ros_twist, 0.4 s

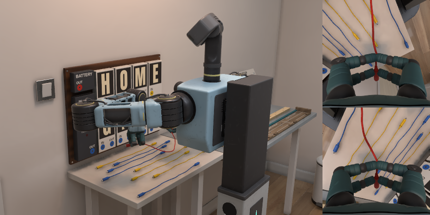R 359 -164 140, 12 22 -97, 80 55 23, 0, tips 19 -4 106, 19 6 107, -19 10 107, -19 -9 107. L 351 92 149, 1 0 -100, -82 58 -1, 0, tips 19 4 107, 19 -5 106, -19 -10 107, -19 10 106. Base. Camera -662 1184 741, 60 -75 -27, -78 -63 1

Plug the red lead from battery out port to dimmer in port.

right_twist: {linear: {x: 0.026, y: 0.120, z: 0.154}, angular: {x: 0.19, y: -0.23, z: 0.63}}
right_gripper: {position: 0.000}
right_thumb: {thumb_x: 0.000, thumb_y: 0.000, thumb_z: 0.000}
right_index: {index_x: 0.000, index_y: 0.000, index_z: 0.000}
right_middle: {middle_x: 0.000, middle_y: 0.000, middle_z: 0.000}
right_ring: {ring_x: 0.000, ring_y: 0.000, ring_z: 0.000}
left_twist: {linear: {x: 0.031, y: 0.040, z: 0.202}, angular: {x: 0.02, y: -0.02, z: -0.69}}
left_gripper: {position: 0.000}
left_thumb: {thumb_x: 0.000, thumb_y: 0.000, thumb_z: 0.000}
left_index: {index_x: 0.000, index_y: 0.000, index_z: 0.000}
left_middle: {middle_x: 0.000, middle_y: 0.000, middle_z: 0.000}
left_ring: {ring_x: 0.000, ring_y: 0.000, ring_z: 0.000}
cmd_vel: {linear: {x: 0.000, y: 0.000}, angular: {z: 0.000}}
